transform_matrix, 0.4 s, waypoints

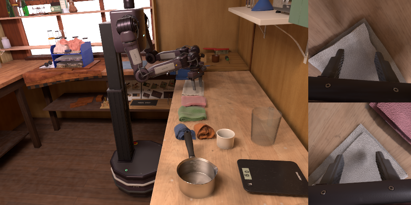R 493 -99 935, 13 0 -99, -71 -70 -9, 55. L 507 117 935, 10 0 -99, 71 -70 7, 53. Base. Camera 406 -1594 1514, -13 90 -42, 99 11 -7
right matrix: 0.695 -0.708 0.127 0.493 -0.713 -0.701 -0.003 -0.099 0.091 -0.088 -0.992 0.935; gripper: 0.055
left matrix: 0.698 0.709 0.102 0.507 0.713 -0.702 0.005 0.117 0.075 0.069 -0.995 0.935; gripper: 0.053
base: 0.000 0.000 0.000

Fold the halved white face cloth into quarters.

right matrix: 0.701 -0.701 0.135 0.491 -0.707 -0.707 -0.003 -0.097 0.098 -0.093 -0.991 0.942
left matrix: 0.688 0.718 0.104 0.507 0.722 -0.692 0.006 0.116 0.076 0.071 -0.995 0.941; gripper: 0.056
